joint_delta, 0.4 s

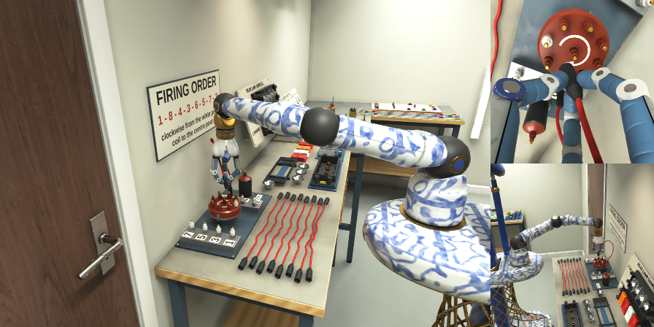R joints -28 73 -80 58 -108 -88 155, 677 -5 175, 5 0 -100, 100 -7 5, 11, tips 0 -13 145, 12 7 146, -11 6 146. Torso joints 579. Base. Camera 271 894 623, 32 -87 -37, -94 -34 -3

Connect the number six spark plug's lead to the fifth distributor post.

R514516512473551589520519t500529480i465480469m535480468
